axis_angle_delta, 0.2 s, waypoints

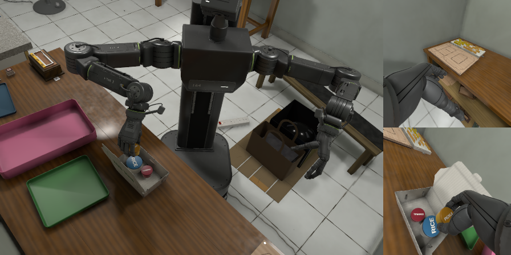R 448 -286 117, 7 3 -100, 95 -32 6, 29, tips 13 18 105, 17 59 105, 3 59 106, -10 53 102, -23 55 92. L 533 252 200, 9 -68 -73, -94 -30 16, 81, tips 13 10 103, 18 -89 104, 3 -90 105, -11 -90 102, -24 -88 86. Base. Camera 1077 -178 994, -64 8 -76, 2 100 9

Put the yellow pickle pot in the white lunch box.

right position: 3.1 2.4 -1.0; rotation: -0.04 0.17 -0.99 9.0; gripper: 1.4; thumb: 0.0 1.1 -0.2; index: 0.0 -0.7 -0.1; middle: 0.0 -0.4 -0.1; ring: 0.0 0.1 0.0; little: 0.0 0.1 0.0
left position: 0.0 0.0 0.0; rotation: -0.94 0.23 -0.23 0.1
base: 0.0 0.0 0.0
